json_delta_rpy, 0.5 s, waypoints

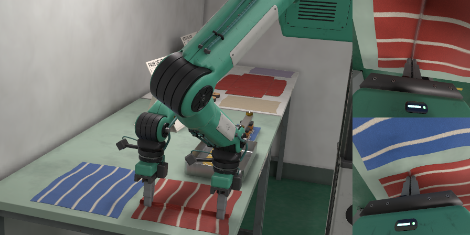R 424 140 14, 0 0 -100, -6 -100 0, 2. L 224 147 14, 0 0 -100, -5 -100 0, 2. Base. Camera 80 1418 614, 21 -94 -26, -97 -23 6

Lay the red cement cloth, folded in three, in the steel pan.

{"right": {"position": {"x": 1.4, "y": -8.6, "z": 32.7}, "rotation": {"roll": -0.2, "pitch": 0.1, "yaw": 0.0}, "grip": 0.00}, "left": {"position": {"x": 0.3, "y": -7.4, "z": 31.0}, "rotation": {"roll": 0.1, "pitch": 0.0, "yaw": 0.0}}, "base": {"forward": 0.0, "left": 0.1, "turn_left": 0.0}}
